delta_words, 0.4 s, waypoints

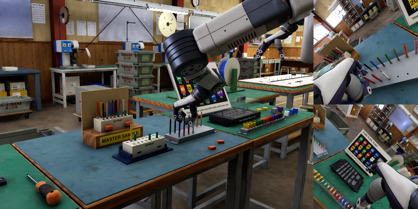R 547 51 1380, 0 100 0, -80 0 59, 96, tips 15 -12 123, 21 106 124, 4 106 125, -13 107 122, -28 104 102. L 110 305 1087, -7 100 5, 83 9 -55, 5, tips 17 -32 106, 18 -62 107, 6 -43 74, -10 -40 66, -21 -39 59. Base. Camera 372, 0 20 98, 100 -2 0

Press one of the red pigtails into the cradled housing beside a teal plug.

R right 0 L down 1 near 1 close 5t500495500i500505500m500500500r500500500l500500500 B500500500
